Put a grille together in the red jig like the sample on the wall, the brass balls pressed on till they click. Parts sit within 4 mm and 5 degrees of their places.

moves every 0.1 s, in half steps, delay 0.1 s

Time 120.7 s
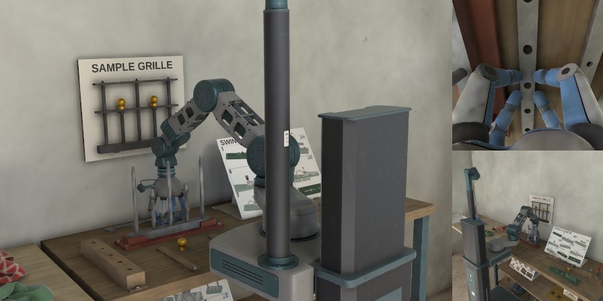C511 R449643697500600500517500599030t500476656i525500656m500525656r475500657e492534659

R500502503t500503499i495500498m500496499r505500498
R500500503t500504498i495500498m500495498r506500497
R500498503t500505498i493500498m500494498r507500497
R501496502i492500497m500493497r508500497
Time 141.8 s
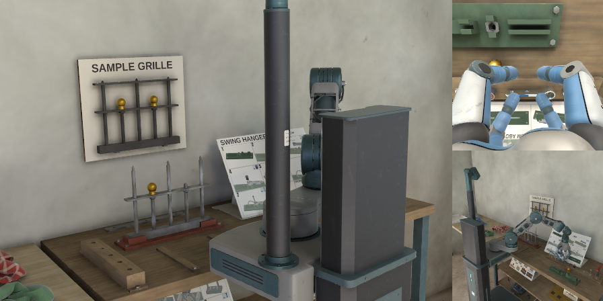C511 R590623729500600499402500517048t500466657i534500658m500534657r467500657e576530664

R561532537
R536530523
R514528512
R502516506
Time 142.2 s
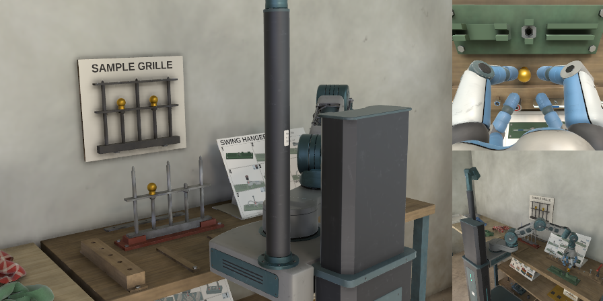C511 R603630736499600499402500518048t500466657i534500658m500534657r467500657e582542671

hold
hold
hold
hold
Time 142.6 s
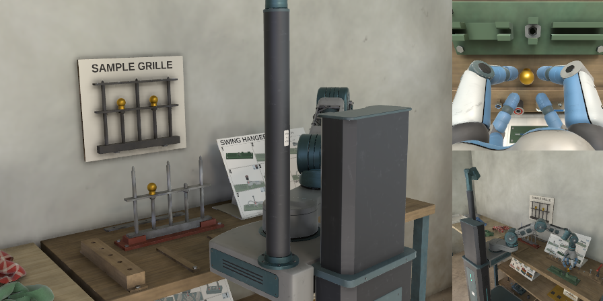C511 R604632737500600500402500518048t500466657i534500658m500534657r467500657e582543672

hold
hold
R498500501
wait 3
R502518499
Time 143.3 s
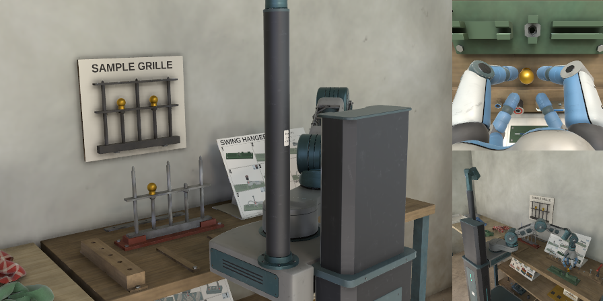C511 R604632737500600500402500518048t500466657i534500658m500534657r467500657e582543672

R502536499
R502542499
R500536500
R500522500
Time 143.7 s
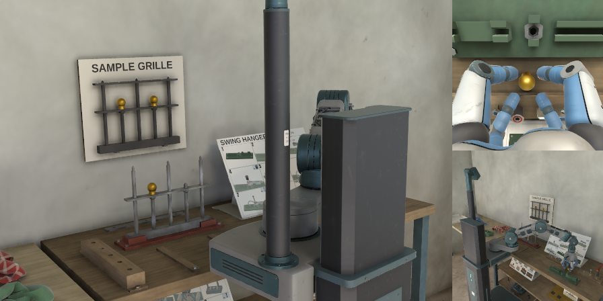C511 R604638737500600500402500518048t500466657i534500658m500534657r467500657e582546673

hold
hold
hold
Rt500504501i495500500m500496501r504500501
hold
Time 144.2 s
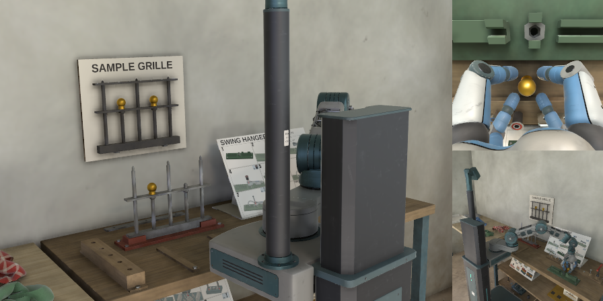C511 R604641737500600500402500518048t500467657i534500658m500534657r467500657e583547674

Rt500504500i495500500m500496500r504500500
Rt500506500i495500500m500494500r506500500
Rt500506500i495500500m500494500r506500500
Rt500505500i495500500m500495500r505500500
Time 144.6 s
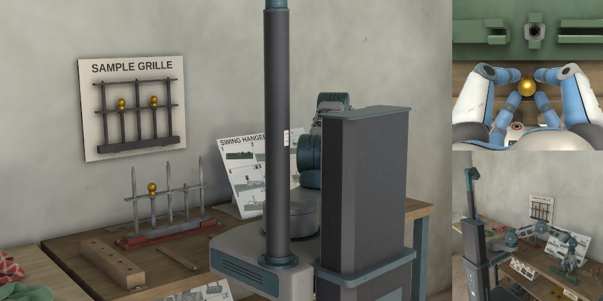C511 R604641737500600500402500518036t500473658i527500658m500528658r472500658e583547674

Rt500506500i495500500m500494500r506500500
Rt500506500i495500500m500494500r506500500
Rt500500499i495500500m500495500r503500500
Rt500506497i492500496m500492496r508500496
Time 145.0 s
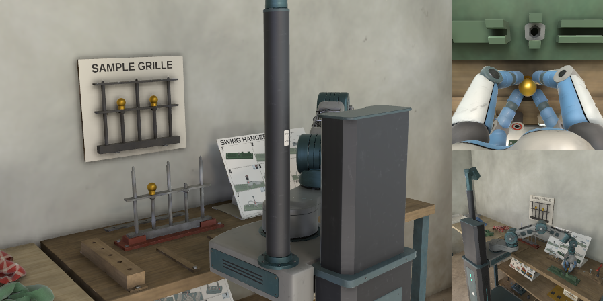C511 R604641737500600500402500518026t500478659i523500658m500523658r477500659e583547674

Rt500515492i479500488m500478488r523500487
Rt500524487i467500478m500467478r535500477
R500490500t500525485i464500476m500464475r537500475
R497476500i465500477m500465476
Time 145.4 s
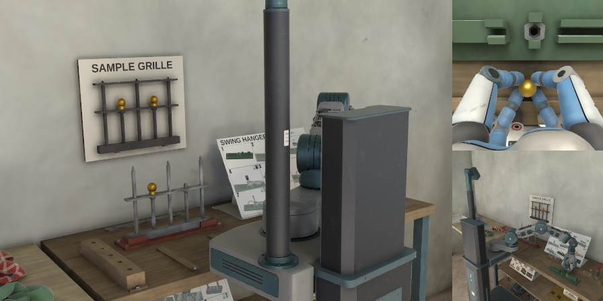C511 R604641737500600500402500518022t500479657i520500657m500521657r479500657e583547674

R484462495t500524486
R459454488
R436452480
R418448473
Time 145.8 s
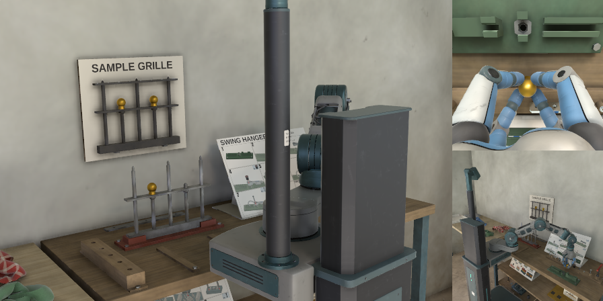C511 R598633735500600500402500518022t500480656i520500657m500521657r479500657e580541672

R411448468e459442463
R408448468
R409448467
R407448466
